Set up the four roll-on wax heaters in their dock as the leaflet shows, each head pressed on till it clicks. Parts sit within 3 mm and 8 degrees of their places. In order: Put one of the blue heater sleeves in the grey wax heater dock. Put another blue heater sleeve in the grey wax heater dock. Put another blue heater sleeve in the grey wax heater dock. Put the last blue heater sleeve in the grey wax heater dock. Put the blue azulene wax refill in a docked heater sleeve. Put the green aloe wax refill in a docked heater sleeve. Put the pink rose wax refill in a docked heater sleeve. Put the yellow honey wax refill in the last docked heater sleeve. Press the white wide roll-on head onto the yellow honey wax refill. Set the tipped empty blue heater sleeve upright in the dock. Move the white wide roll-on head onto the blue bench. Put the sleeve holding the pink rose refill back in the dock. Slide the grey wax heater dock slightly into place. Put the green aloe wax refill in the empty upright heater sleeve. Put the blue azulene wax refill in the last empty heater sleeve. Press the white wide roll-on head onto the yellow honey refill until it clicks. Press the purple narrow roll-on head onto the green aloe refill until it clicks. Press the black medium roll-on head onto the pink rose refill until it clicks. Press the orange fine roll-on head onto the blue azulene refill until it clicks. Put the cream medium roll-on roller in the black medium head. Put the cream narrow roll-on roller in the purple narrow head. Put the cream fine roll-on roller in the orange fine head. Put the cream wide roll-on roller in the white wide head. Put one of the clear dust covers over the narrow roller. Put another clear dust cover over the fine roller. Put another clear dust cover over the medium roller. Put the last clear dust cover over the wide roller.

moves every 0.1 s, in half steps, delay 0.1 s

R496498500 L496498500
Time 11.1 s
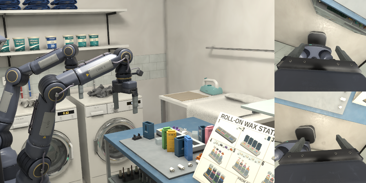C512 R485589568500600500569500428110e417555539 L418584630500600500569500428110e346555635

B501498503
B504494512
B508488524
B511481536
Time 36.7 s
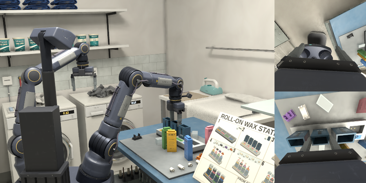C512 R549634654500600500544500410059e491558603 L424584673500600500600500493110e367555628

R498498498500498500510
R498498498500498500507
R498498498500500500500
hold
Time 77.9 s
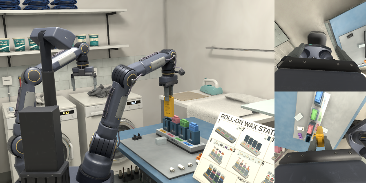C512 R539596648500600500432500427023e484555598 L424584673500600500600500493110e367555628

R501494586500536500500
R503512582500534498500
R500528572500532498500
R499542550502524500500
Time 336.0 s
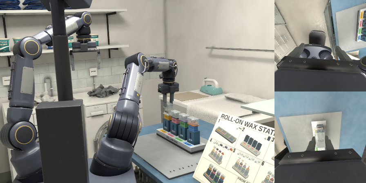C512 R541612671496600508589500545031e499543602 L438547613500600500599500511110e390518559

R498516498
R498512498
R498510498
R498506498
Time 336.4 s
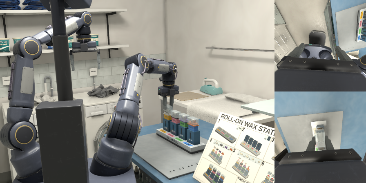C512 R540616671496600508590500544031e499543602 L438547613500600500599500511110e390518559

R498504496
R498502498
R498500500
R496500502
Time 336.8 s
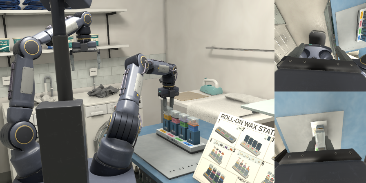C512 R540617671496600508590500544031e499544603 L438547613500600500599500511110e390518559

R496500500
R496502498496500498500
R498502498492500496500
R498502498490500495500
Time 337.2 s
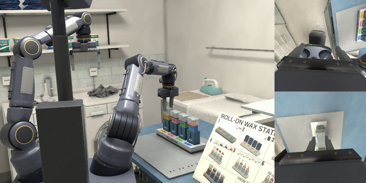C512 R540618672497600506590500544031e498546604 L438547613500600500599500511110e390518559

R500502496490500495500
hold
hold
R498496498
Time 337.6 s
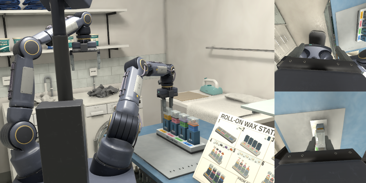C512 R540619671500600500590500544031e498548606 L438547613500600500599500511110e390518559

hold
R498498498500500500510
R498500498
hold
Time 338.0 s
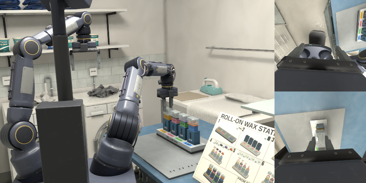C512 R540619672500600500590500544031e498548606 L438547613500600500599500511110e390518559

R498500500
hold
hold
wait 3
R500486496
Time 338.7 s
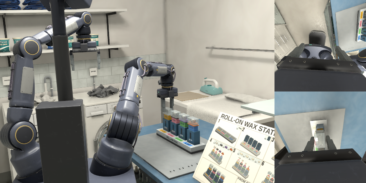C512 R540619672500600500590500544041e498548606 L438547613500600500599500511110e390518559

R500470496
R498446496
R496428494
R491418481
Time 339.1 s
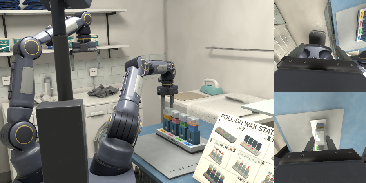C512 R540611672500600500590500544041e499546604 L438547613500600500599500511110e390518559

R484422465
R477438447e474450459
R472458440
R477474451
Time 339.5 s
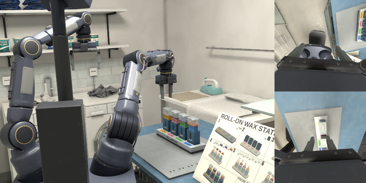C512 R537597663500600500590500544041e494535595 L438547613500600500599500511110e390519559

R486484469
R493492484
R496498494
hold
